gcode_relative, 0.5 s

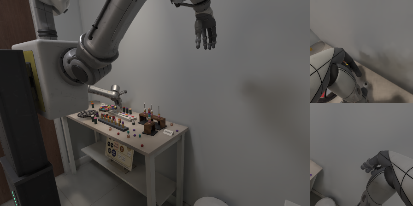R 500 -454 1338, 0 0 -100, 100 0 0, 104, tips 9 -10 133, 25 112 135, 7 113 135, -11 113 131. L 746 451 828, 15 -9 -98, -50 -87 1, 16, tips 16 -28 122, 17 -74 124, 7 -47 80, -11 -44 71. Base. Camera -230 -766 1298, 75 60 -27, 62 -78 -2

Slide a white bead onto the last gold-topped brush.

T2 G91 G1 X-0.2 Y-0.3 Z-4.7 A0.0 B0.0 C0.0 S15.4
